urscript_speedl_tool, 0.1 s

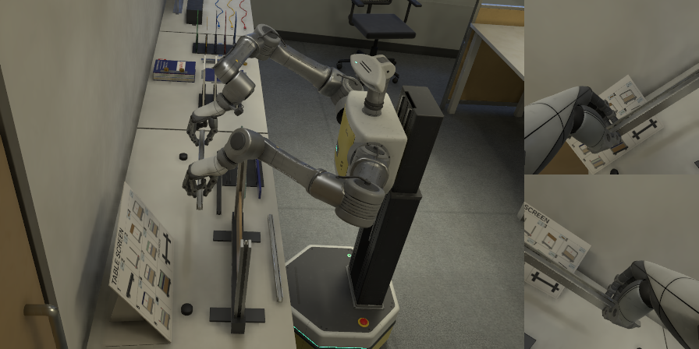R -112 987 1435, -5 100 -5, -100 -5 -8, 13, tips 16 36 134, 25 65 135, 7 65 135, -11 47 60. L -93 986 1172, -6 100 5, 100 6 7, 13, tips 16 -36 134, 25 -65 135, 7 -65 135, -11 -46 60. Base. Camera 1317, 6 61 79, 100 -9 0

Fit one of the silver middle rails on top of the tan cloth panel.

speedl(in_tool([0.183, -0.138, -0.091, 0.00, 0.00, 0.00]), a=5) # right
rq_move(255) # right
set_thumb([0.000, 0.000, 0.000]) # right
set_index([0.000, 0.000, 0.000]) # right
set_middle([0.000, 0.000, 0.000]) # right
set_ring([0.000, 0.000, 0.000]) # right
speedl(in_tool([-0.174, 0.132, -0.105, 0.00, 0.00, 0.00]), a=5) # left
rq_move(254) # left
set_thumb([0.000, 0.000, 0.000]) # left
set_index([0.000, 0.000, 0.000]) # left
set_middle([0.000, 0.000, 0.000]) # left
set_ring([0.000, 0.000, 0.000]) # left
set_base([0.000, 0.000, 0.00])
